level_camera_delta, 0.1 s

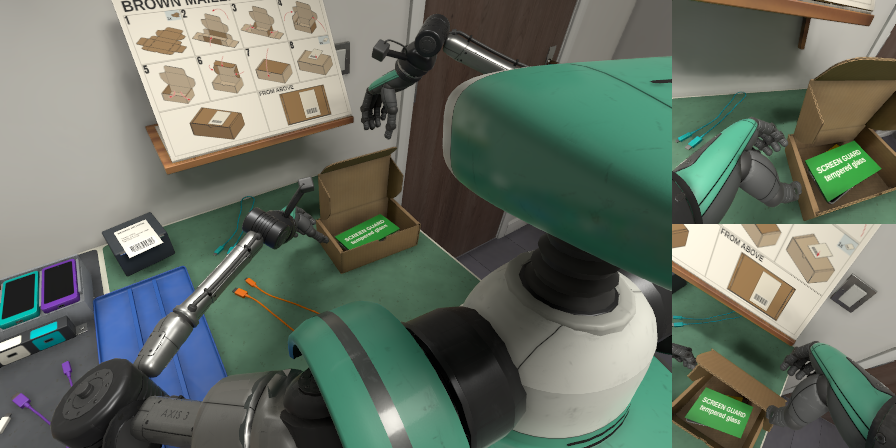R 88 369 779, -7 98 -16, -54 10 84, 55, tips 15 12 125, 21 82 125, 4 82 125, -13 82 122, -28 84 109. L -54 556 646, 60 74 30, 50 -5 -87, 55, tips 15 -12 124, 21 -82 125, 4 -82 125, -12 -82 122, -28 -84 109. Base. Camera 1502, -1 64 77, 100 2 0

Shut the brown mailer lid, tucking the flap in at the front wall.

R454501488509503487501t500500500i500500500r500500500l500500500 L500500500t500500500m500500500r500500500l500500500 B500500500
